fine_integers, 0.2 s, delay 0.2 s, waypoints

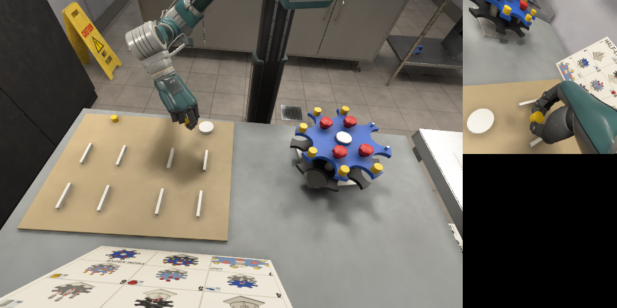R 329 -382 129, 0 1 -100, 85 53 1, 14, tips 15 31 124, 24 58 126, 6 60 125, -10 41 57, -22 42 51. Base. Camera 808 -357 611, -58 13 -81, 17 98 4
32909,-38173,12874,-15262,-27430,-113,1356,1479,3062,12444,2355,5822,12598,648,6014,12497,-969,4131,5693,-2167,4163,5126,0,0,0

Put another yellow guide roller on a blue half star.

37349,-25909,15169,-12794,-28648,-206,10,1735,4578,12016,2192,4949,12308,609,5378,12217,-1053,4201,5656,-2128,4124,5159,13,16,5
